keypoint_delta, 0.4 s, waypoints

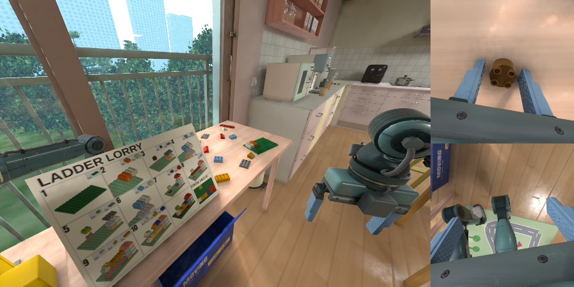R 272 297 191, 0 100 0, 97 0 -23, 110. L -426 448 426, -1 100 0, 84 1 54, 45. Base. Head 14 29. Camera 465, 0 49 87, 100 0 0

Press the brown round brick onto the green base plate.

L500500500462500475538501524 B500500500
